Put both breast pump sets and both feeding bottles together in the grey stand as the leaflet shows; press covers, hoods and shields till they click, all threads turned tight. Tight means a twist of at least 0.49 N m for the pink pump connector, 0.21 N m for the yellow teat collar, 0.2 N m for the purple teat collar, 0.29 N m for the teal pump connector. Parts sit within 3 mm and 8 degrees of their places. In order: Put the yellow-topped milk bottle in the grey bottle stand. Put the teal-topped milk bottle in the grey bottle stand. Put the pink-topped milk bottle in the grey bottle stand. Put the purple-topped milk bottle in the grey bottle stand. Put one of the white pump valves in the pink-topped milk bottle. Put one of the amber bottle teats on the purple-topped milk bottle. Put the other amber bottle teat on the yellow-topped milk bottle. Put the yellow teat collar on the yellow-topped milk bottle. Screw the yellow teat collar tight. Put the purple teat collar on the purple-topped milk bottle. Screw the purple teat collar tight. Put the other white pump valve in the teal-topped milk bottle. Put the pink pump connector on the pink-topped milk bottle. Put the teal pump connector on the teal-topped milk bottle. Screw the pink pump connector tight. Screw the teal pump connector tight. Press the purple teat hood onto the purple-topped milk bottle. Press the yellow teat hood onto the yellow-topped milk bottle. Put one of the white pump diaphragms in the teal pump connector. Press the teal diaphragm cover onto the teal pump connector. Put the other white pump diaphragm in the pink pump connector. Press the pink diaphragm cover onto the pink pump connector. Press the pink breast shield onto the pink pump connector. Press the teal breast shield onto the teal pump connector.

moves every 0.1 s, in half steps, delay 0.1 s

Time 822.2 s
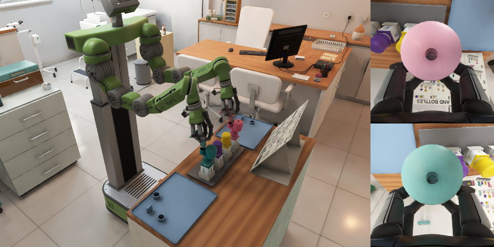C533 R519679497530593480558499581018t519484645i518517646m482505641r482496641e444661544 L558678552528593477557503582018t518515646i518481647m482496642r482505642e489652616

R498514501 L498516501
R498512501 L496514501
R498512501 L498510501
R498508501 L500506502
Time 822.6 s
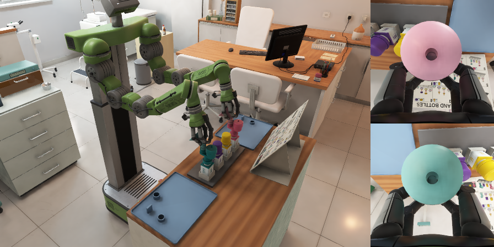C533 R519682497529593480558499581018t519484645i518517646m482505641r482496641e444663545 L558682552527593476558504581018t518515646i518481647m482496642r482505642e489654616

R498504501 L500504502
R497502503 Lt501467480i499549466
Re500490500
L498500501
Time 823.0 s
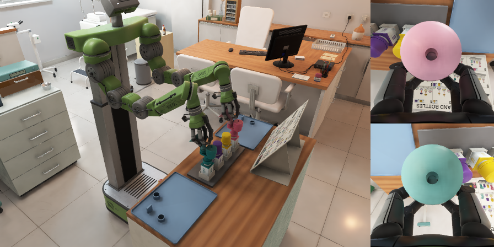C533 R519684497530593480558499581018t519484645i518517646m482505641r482496641e443664545 L558683552527593476558504581018t518515646i518481647m482496642r482505642e489655616

hold
hold
hold
R500506502 L498504501
R500510502 L498510501
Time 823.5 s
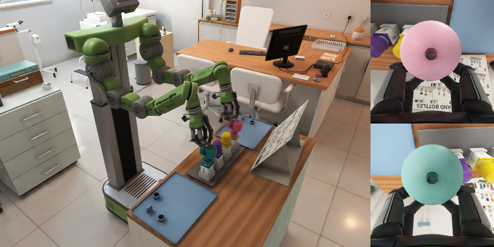C533 R519684497530593480558499581018t519484645i518517646m482505641r482496641e443663545 L558683552528593476558504581018t519515646i518481647m482496642r482505642e489655616

R498516501 L500516502
R500522502 L500522502
R502528500 L500526500
R502530500 L502530499
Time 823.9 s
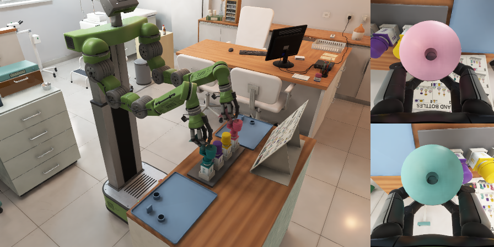C533 R518684497530593479558499581018t518484645i518518646m482505641r482496641e443664545 L557684552528593476558504581018t519514646i518481647m482496642r482505642e489656616

R502532500 L502532499
R504528499 L502530499t499466480i500549468
R504520499 L502520499
R504512499 L505512497
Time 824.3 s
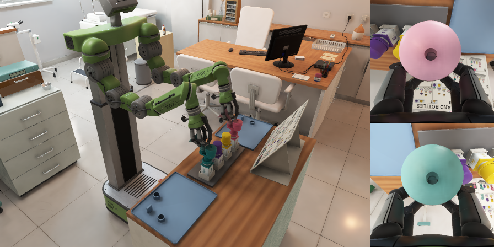C533 R518684497530593479558499581018t518484645i518518646m482505641r482496641e443664545 L557684552528593475558504581018t518514646i518481647m482496642r482505642e489656616

R504506501 L505504497
R502498500 L502498499
L498498501
R497498503500500500500
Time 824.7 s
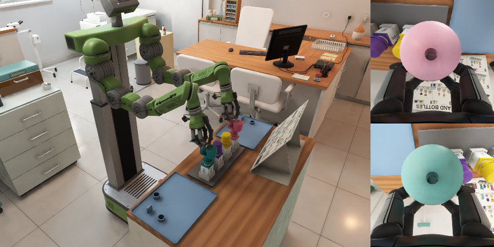C533 R519684496529594480558499581018t518484645i518517646m482505641r482496641e443663545 L558684552527593476558504582017t518514646i518481647m482496642r482505642e490655616

hold
hold
hold
Rt500525488i500464480m500475485r500524485 Lt500474486i500539478m500526483r500474483
Rt500509497i500486495m500491496r500509496 Lt500491496i500515495m500510495r500490495
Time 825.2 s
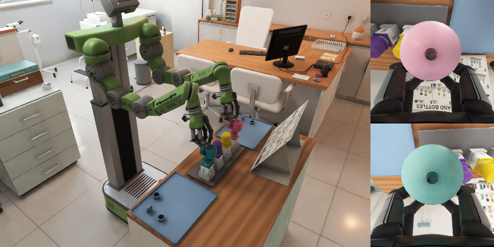C533 R519684497529594480558499581018t519484645i518518646m482505641r482496641e443663545 L558684552527593476558504581017t518514646i518481647m482496642r482505642e489655616

Rt500499500i500500501m500500501r500500501 Lt500501500i500500501m500500501r500500501
Rt500499500i500501500m500501500r500499500 Lt500501500i500499500m500499500r500501500
Rt500499499i500501499m500501499r500499499 Lt500501500i500498500m500499500r500501500
Rt500499499i500502499m500501499r500499499 Lt500501499i500498499m500499499r500501499
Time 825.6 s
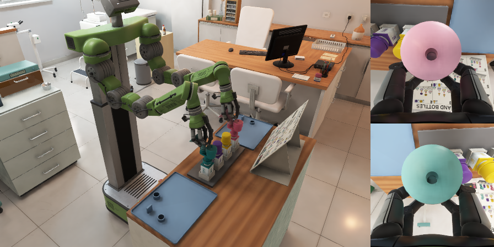C533 R519684497529594480558499581022t519481646i518519647m482507643r482494643e443663545 L558683552527593476558504581022t518517646i518479648m482494643r482507643e489655616

R500500502t500495500i500505500m500508501r500492501 Lt500505499i500495499m500493500r500507500
Rt500486500i500513500m500518503r500481503 Lt500512500i500489499m500483502r500516502
Rt500486501i500510501m500519504r500480504 Lt500514501m500479504r500520504
Rt500492501m500516503r500484503 Lt500509501i500494500m500482503r500516503
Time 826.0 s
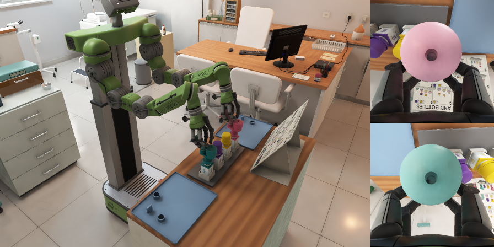C533 R519684497529594480558499581039t519472646i518527646m482518644r482483644e443663545 L558684552527593476558504581037t518525646i518472647m482484644r482517644e489656616

Rt500500501m500509502r500491502 Li500499500m500489502r500510502
Rm500505501r500495501
R498496501 L500496502
R498482501 L500482502
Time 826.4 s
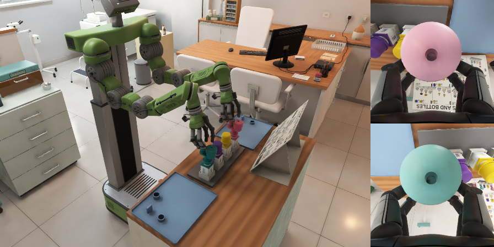C533 R519684497529594480558499581046t519469647i518531647m482530646r482470646e443663545 L558684552527593476558504581047t518531647i518469646m482470646r482530647e489656616

R498464501m500501500 L497462503m500499500r500501500
R498434501 L497430503
R495410503 L495408503
R492410508 L490410508
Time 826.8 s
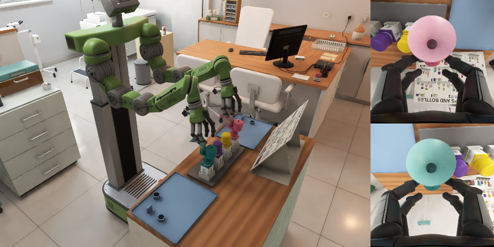C533 R519674497529594480558499581045t519470647i518531647m482531646r482470647e445658544 L558673552528593476558504581046t518531647i518469646m482469646r482531647e490651615

R484430516 L478432513
R465468532e501482502 L456474528e475494516
R445504548 L432512543
R426536564 L412538554
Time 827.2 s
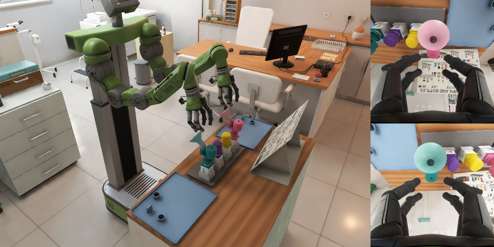C533 R514663501529594480558499581045t519470647i518531647m482531646r482470647e444650545 L552663556528593476558504581046t518531647i518469646m482469646r482531647e488643616

R414550573 L400550562
R408556578 L395556565
R410558579e400534572 L397558565e434582551
R413560577 L398560563
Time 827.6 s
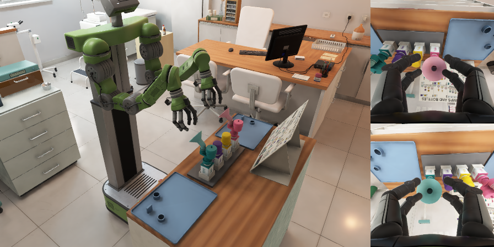C533 R496673516530593479558499581045t519470647i518531647m482531646r482470647e430664556 L531673568529593475558504581046t518531647i518469646m482469646r482531647e473658628

R416558574 L400560562
R424552565 L410554556
R435544556 L424544547
R455532540 L447532532
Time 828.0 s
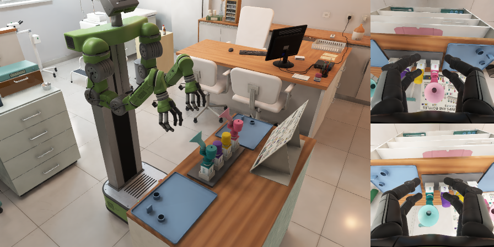C533 R479684531530593479558499581045t519470647i518531647m482531646r482470647e409673569 L511684580528593475558504581046t518531647i518469646m482469646r482531647e458673642

R473520524 L466522520
R487512511e490500506 L485512511e498520501
L495504505
hold
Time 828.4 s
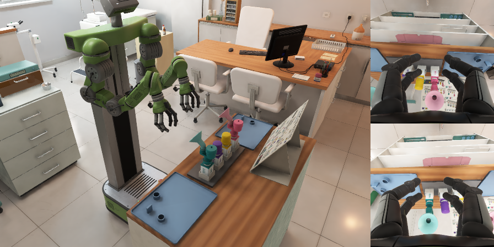C533 R474688535529594480558499581045t519470647i518531647m482531646r482470647e402677573 L505688584528593476558504581046t518531647i518469646m482469646r482531647e452678647

hold
hold
hold
hold
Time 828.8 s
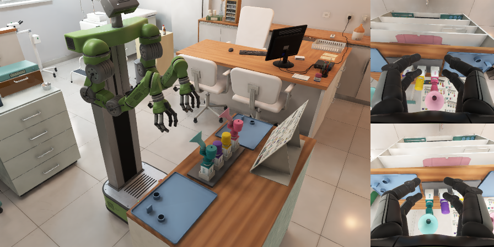C533 R474688535529594480558499581045t519470647i518531647m482531646r482470647e402677574 L505688584527593476558504581046t518531647i518469646m482469646r482531647e452679647

hold
hold
hold
hold
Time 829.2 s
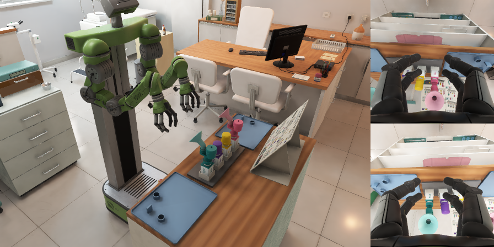C533 R474688535529594480558499581045t519470647i518531647m482531646r482470647e402677573 L505688584527593476558504581046t518531647i518469646m482469646r482531647e453679647

hold
hold
hold
hold
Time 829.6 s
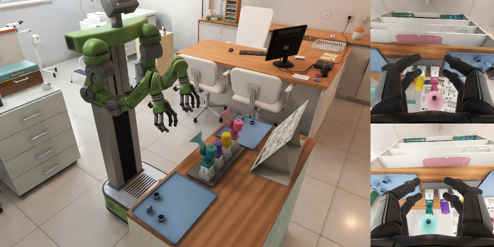C533 R474688535529594480558499581045t519470647i518531647m482531646r482470647e402677573 L505688584527593476558504581046t518531647i518469646m482469646r482531647e453679647

hold
hold
hold
hold
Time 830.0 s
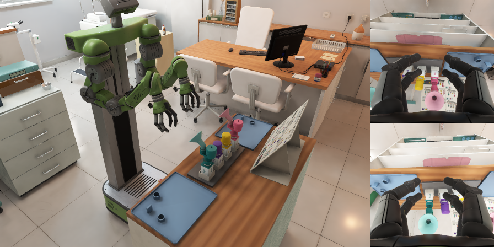C533 R474688535529594480558499581045t519470647i518531647m482531646r482470647e402677573 L505688584527593476558504581046t518531647i518469646m482469646r482531647e453679647

done
